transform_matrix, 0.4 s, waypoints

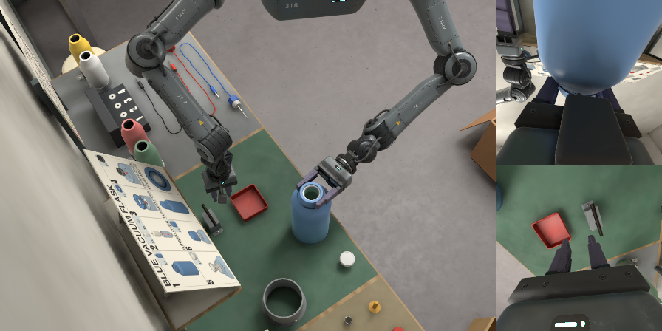R 508 -329 170, 5 -7 -100, 29 -95 8, 34. L 576 -65 258, 62 -79 1, 79 62 0, 67. Camera 1210 -149 1627, -48 -6 -88, 5 100 -9
right matrix: 0.957 0.287 0.045 0.508 0.289 -0.954 -0.075 -0.329 0.022 0.085 -0.996 0.170; gripper: 0.034
left matrix: 0.003 0.787 0.616 0.576 -0.005 0.616 -0.787 -0.065 -1.000 0.000 0.006 0.258; gripper: 0.067

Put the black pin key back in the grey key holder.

left matrix: 0.005 0.788 0.616 0.576 -0.003 0.616 -0.788 -0.065 -1.000 0.002 0.006 0.258; gripper: 0.092
